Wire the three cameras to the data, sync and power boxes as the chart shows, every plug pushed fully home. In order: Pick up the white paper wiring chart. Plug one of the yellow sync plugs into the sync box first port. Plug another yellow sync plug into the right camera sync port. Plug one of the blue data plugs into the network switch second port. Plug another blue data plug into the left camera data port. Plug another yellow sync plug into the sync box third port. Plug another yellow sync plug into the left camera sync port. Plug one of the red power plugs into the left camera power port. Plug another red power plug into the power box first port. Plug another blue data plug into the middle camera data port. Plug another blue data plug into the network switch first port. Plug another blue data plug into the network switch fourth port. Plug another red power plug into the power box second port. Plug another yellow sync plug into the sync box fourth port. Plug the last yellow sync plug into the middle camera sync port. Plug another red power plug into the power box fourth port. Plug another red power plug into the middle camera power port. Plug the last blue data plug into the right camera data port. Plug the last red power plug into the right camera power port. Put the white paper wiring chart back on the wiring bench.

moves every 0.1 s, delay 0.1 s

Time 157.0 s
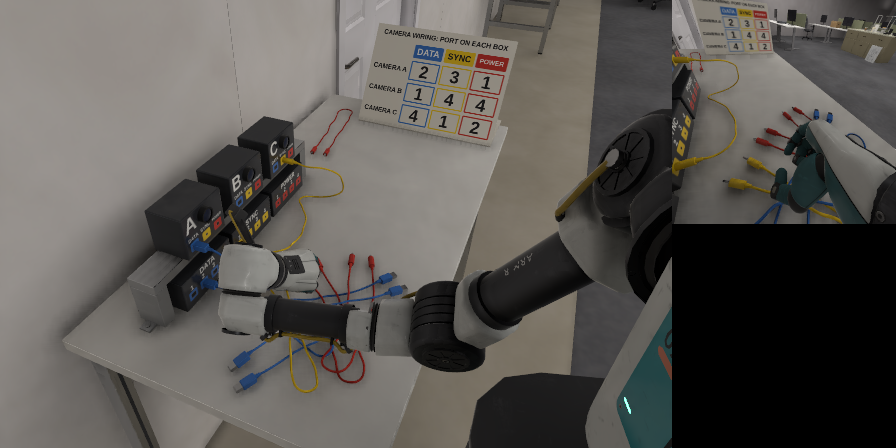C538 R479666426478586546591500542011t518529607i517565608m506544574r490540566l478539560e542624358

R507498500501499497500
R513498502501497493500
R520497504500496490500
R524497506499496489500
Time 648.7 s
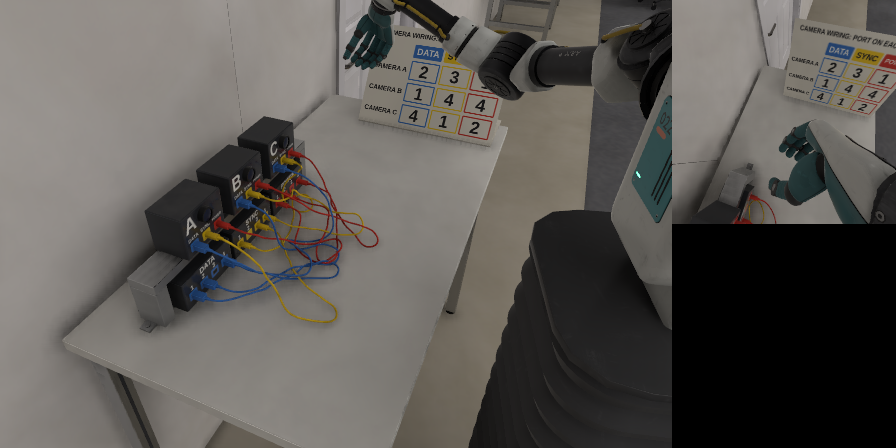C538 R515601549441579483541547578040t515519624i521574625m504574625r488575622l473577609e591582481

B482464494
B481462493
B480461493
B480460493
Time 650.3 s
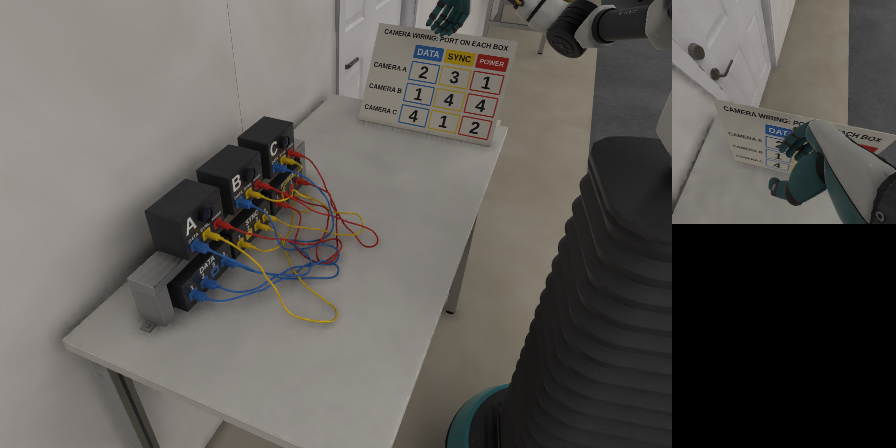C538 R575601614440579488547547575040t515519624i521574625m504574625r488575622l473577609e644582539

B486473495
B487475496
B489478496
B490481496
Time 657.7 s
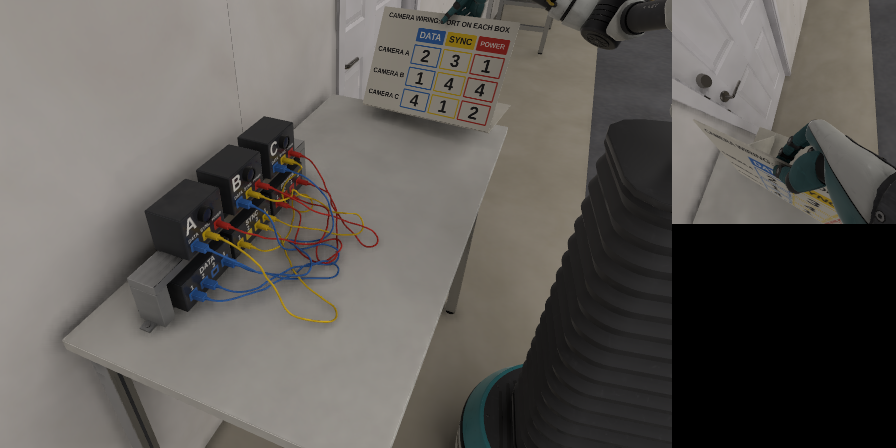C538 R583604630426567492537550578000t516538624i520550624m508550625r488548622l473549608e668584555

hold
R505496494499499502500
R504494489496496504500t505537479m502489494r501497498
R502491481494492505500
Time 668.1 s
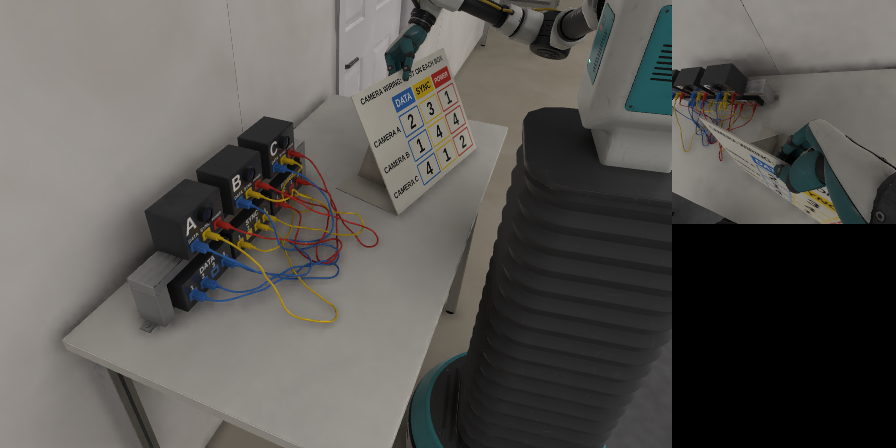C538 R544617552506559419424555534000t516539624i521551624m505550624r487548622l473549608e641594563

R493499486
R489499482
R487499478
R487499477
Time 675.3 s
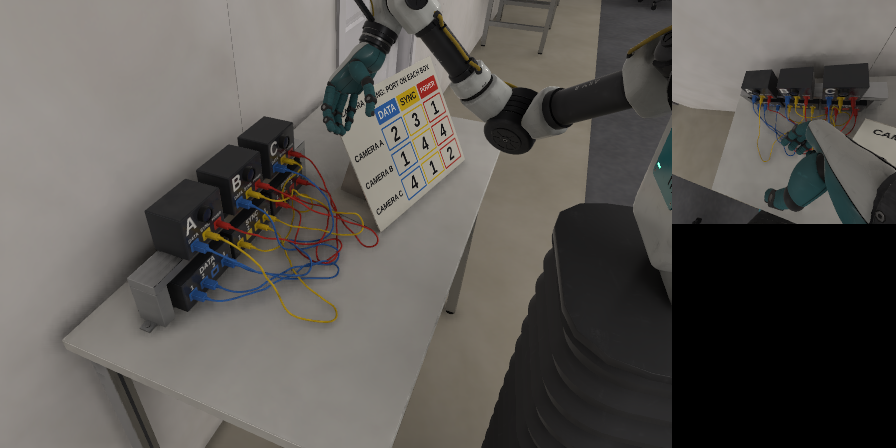C538 R508597457506559420424555534068t515505624i521588625m504588625r487588622l473587610e591602463

R503500499500500500500
hold
R502499497
hold
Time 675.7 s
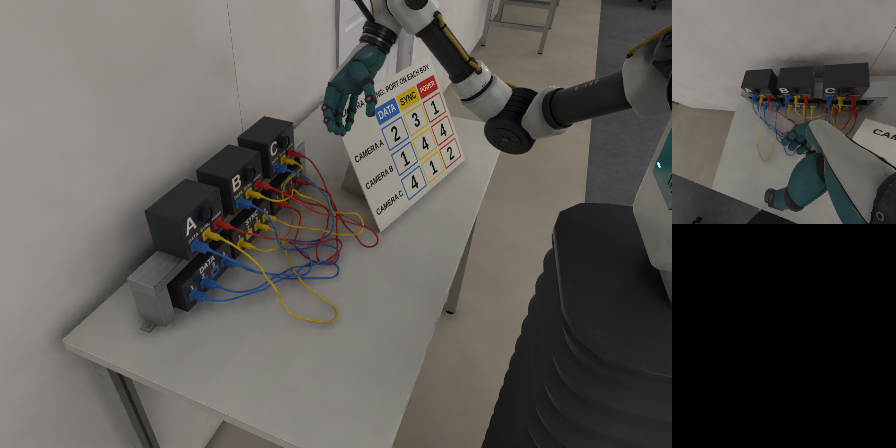C538 R509598457507559420424555534068t515505624i521588625m504588625r487588622l473587610e591602463

hold
hold
hold
hold
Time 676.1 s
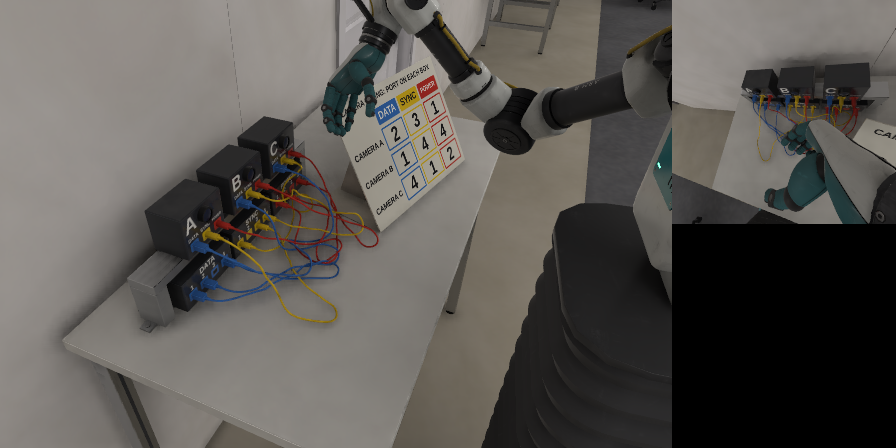C538 R508598456507559420424555534068t515505624i521588625m504588625r487588622l473587610e591602463

hold
hold
hold
hold
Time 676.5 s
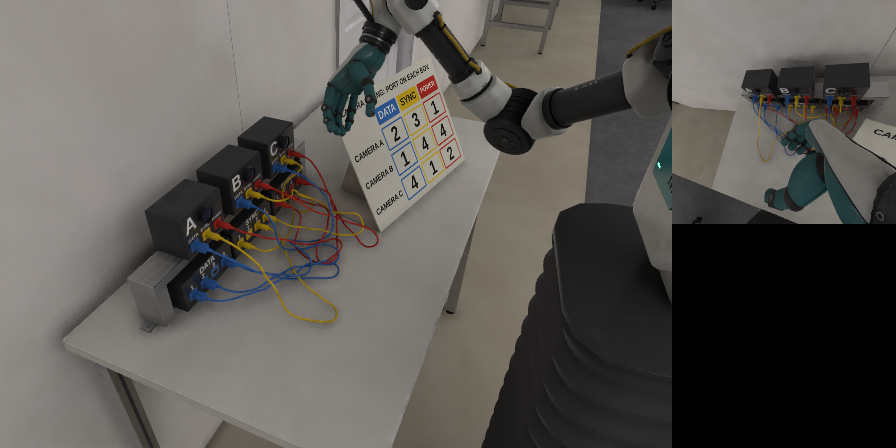C538 R508598457507559420424555534068t515505624i521588625m504588625r487588622l473587610e591602463

hold
hold
hold
hold
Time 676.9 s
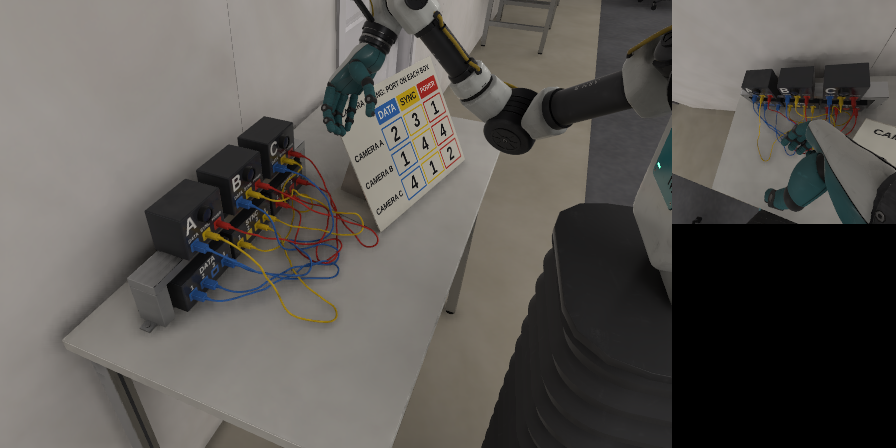C538 R508598457507559420424555534068t515505624i521588625m504588625r487588622l473587610e591602463

done
